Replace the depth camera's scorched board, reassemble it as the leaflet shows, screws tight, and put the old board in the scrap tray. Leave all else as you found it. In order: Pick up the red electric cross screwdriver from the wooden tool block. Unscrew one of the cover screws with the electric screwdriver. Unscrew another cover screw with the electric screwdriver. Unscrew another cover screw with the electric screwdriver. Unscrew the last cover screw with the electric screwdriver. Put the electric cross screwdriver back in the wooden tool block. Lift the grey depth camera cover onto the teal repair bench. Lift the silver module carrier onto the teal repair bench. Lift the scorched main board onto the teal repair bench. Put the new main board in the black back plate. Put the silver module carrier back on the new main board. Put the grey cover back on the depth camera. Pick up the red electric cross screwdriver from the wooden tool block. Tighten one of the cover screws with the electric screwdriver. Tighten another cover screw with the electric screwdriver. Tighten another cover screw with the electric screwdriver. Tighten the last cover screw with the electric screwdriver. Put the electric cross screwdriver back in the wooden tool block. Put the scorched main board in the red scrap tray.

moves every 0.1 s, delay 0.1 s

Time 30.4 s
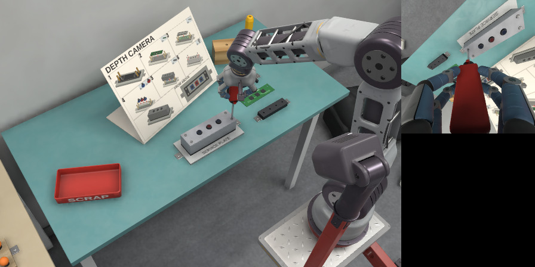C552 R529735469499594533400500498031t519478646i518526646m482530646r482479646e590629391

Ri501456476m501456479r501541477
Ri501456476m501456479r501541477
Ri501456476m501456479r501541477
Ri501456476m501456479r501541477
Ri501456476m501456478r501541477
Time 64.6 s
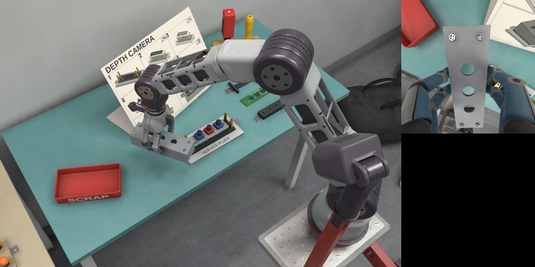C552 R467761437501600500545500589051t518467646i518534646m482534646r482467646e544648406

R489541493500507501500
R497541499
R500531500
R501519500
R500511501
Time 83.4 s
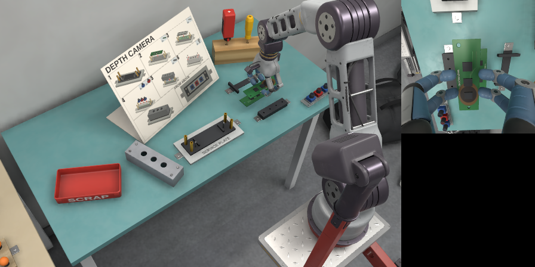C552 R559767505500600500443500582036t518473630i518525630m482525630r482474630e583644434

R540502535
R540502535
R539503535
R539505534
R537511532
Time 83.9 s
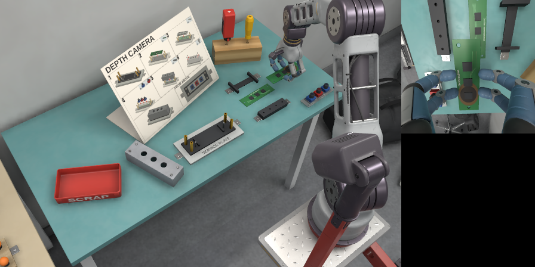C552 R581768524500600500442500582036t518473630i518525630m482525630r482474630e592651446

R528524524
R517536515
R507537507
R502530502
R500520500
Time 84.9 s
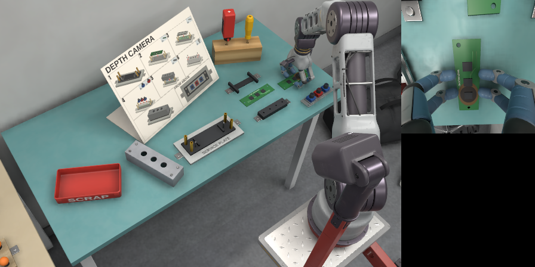C552 R594790535500600500442500582036t518473630i518525630m482525630r482474630e598666461

hold
Rt500498500i500502500m500502500r500498500
Rt500498500m500502500r500498500
Rt500496500i500504500m500504500r500496500
Rt500495502i500507501m500505501r500494501
Ri500507501r500493501
Ri500506501m500503501
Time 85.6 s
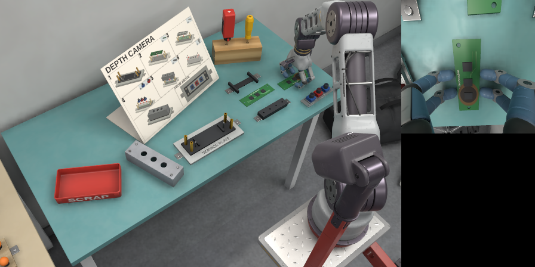C552 R594790535500600500442500582044t518469630i518529630m482529631r482471630e598666462

Rr500496501
Rt500498501
Rr500498501
hold
Rt500498501i500499500r500499501
R500500499i500498500
R500490499t500498502
R500477500r500500501
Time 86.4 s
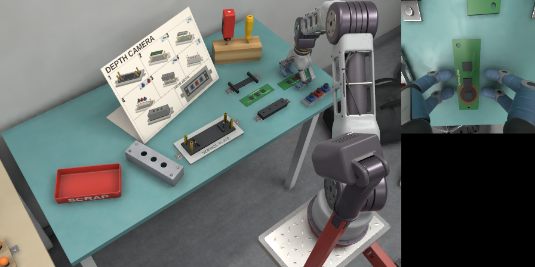C552 R594789535500600500442500582051t518467632i518534631m482532631r482466631e598665461

R500462500t500501499r500502500
R500454500
R498456499
R496465497500502500500
R492477495499515500500
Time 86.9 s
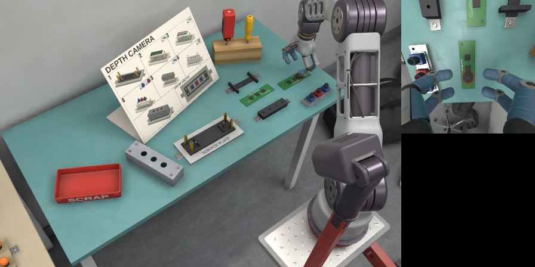C552 R594770534500600501442500582050t518467632i518533631m482532631r482467632e598657453

R489488494499528501500
R486494493500534501500
R486495492500536500500
R485497492499537500500
R485497492500537501500
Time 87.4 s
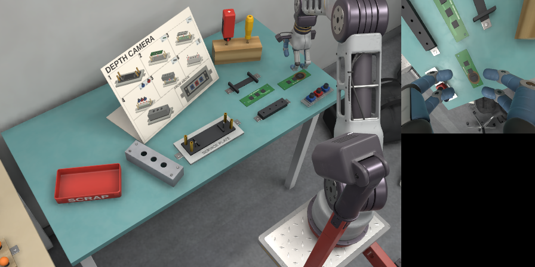C552 R588763531500600500488500599050t518467631i518533631m482532631r482467632e595653448

R486498492500537501500
R486499491499536501500
R485500491499536500500
R485499492500537500500
R485500492500537500500
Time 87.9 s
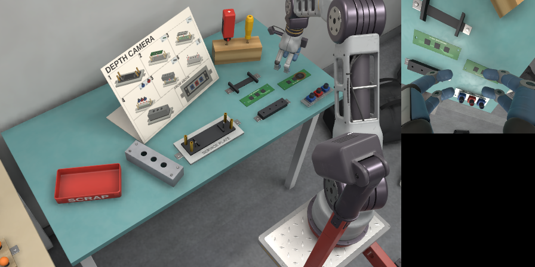C552 R580762526500600500555500584050t518467631i518533631m482532631r482467632e592651445

R485500492500536501500
R485500492500536501500
R485500491500537500500
R486501491499537500500
R485501492499536501500
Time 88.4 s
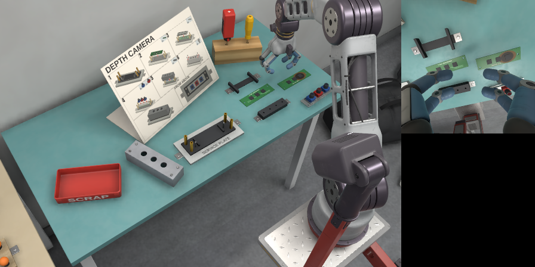C552 R572762522500600500596500529050t518467631i518533631m482532631r482467632e588649442

R485501492500536501500
R486502492500537500500
R486503492500537500500
R485504492500536501500
R485504492500536501500
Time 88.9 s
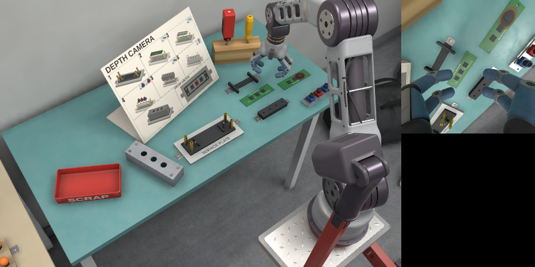C552 R564763518500600500592500461050t518467631i518533631m482532631r482467632e585648440

R487507492499535500500
R490514494499525500500
R492520496500513500500
R495523498500505500500
R498522499
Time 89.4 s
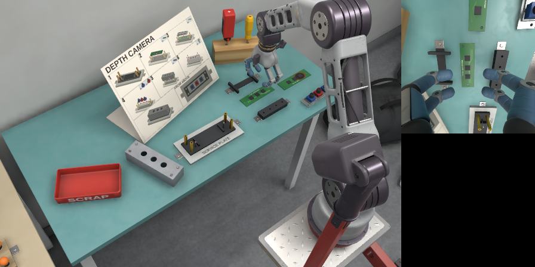C552 R557769514500600500561500420050t518467631i518533631m482532631r482467632e581649441

R500515499
hold
hold
hold
R499510501
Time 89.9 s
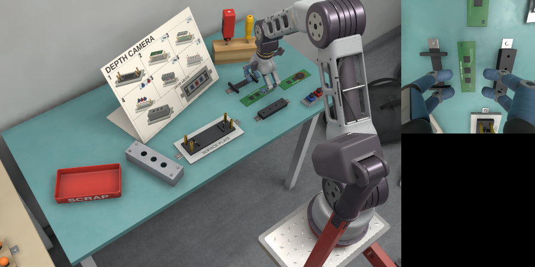C552 R557775514500600500560500420050t518467631i518533631m482532631r482467632e580652444

R498521501
R498527500
R500525500
R500520500
R500512500
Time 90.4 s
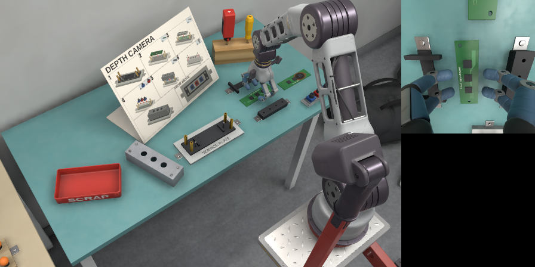C552 R556786514500600500560500420050t518467631i518533631m482532631r482467632e578656449

R500508500
R500508500
hold
Rt500501499i500498500m500499500r500502499
Rt500505499i500495500m500495500r500505499
hold
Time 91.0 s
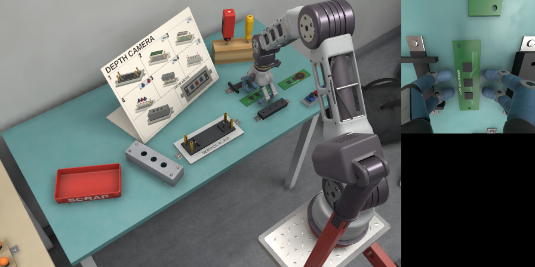C552 R556789514500600500560500420049t518467631i518533631m482532631r482467631e577658451

Ri500495500m500495500r500505500
Rt500504500i500495500m500495500r500505500
Rt500505500i500495500m500495500r500505500
R500502500i500495500m500495500r500505500
Rt500499500i500499500m500498500r500501500
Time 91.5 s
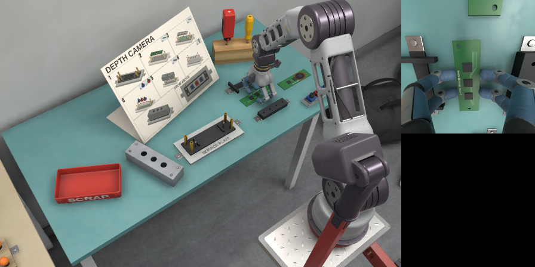C552 R556790514500600500560500420037t518474631i518526630m482526630r482474631e577658451

Rt500501498i500495498m500495498r500504498
hold
Rt500502499
Ri500497500
Rm500497500
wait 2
R500498499
R500493499
R500485500i500497499m500496499
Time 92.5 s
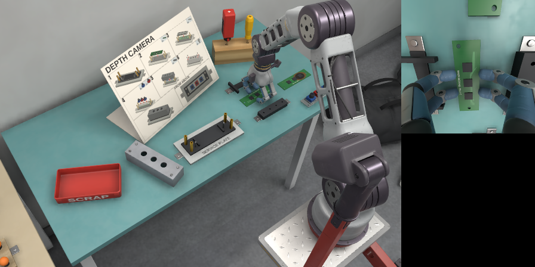C552 R556789514500600500560500420036t518473630i518525631m482526631r482475630e577658451

R500479500
R500469500
R499462498500498500500
R494467492500489500500m500496498
R488478487500479500500
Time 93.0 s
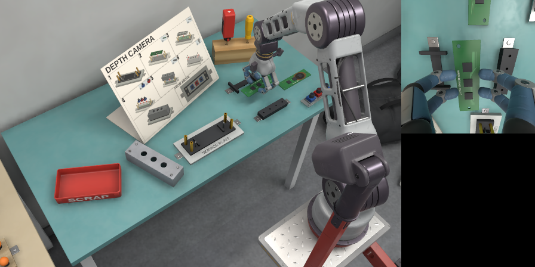C552 R556774513500600500562500422036t518474630i518525631m482526631r482475630e580652444

R484487483500471500500
R483492481500466500500
R481495480500465500500
R482496479500465500500
R482497479500464500500
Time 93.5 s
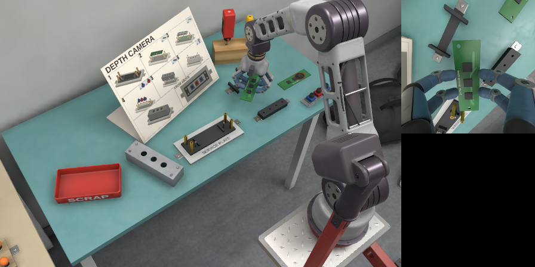C552 R546768503500600500595500470036t518474630i518525631m482526630r482475630e577646435

R482498480500464500500
R482499480500465500500
R482498480500465500500
R481499479500464500500
R481498479500464500500
